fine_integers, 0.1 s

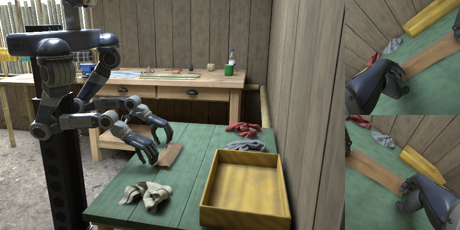R 375 -95 25, 21 7 -98, 98 -1 21, 30, tips 15 24 125, 21 69 126, 4 69 125, -13 70 121, -27 72 110. L 374 112 25, 21 -7 -97, -98 -1 -21, 30, tips 15 -24 124, 21 -69 126, 4 -69 126, -13 -70 122, -27 -71 109. Base. Camera 776 -1149 580, -26 92 -30, 97 26 -2
37535,-9550,2546,21485,21319,3011,2981,1482,2420,12465,2113,6884,12570,374,6919,12537,-1273,6976,12138,-2746,7187,10963,37430,11196,2538,-21481,21321,-3053,2992,1482,-2434,12423,2100,-6910,12565,375,-6943,12556,-1256,-6967,12187,-2744,-7144,10924,0,0,0

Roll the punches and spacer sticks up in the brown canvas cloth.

37555,-9545,2580,21520,21346,2988,3007,1478,2496,12445,2102,6882,12564,377,6926,12534,-1270,6983,12135,-2734,7127,10959,37429,11202,2528,-21499,21338,-2988,2990,1470,-2443,12466,2097,-6917,12564,371,-6950,12552,-1265,-7002,12193,-2738,-7163,10925,-10,-8,1
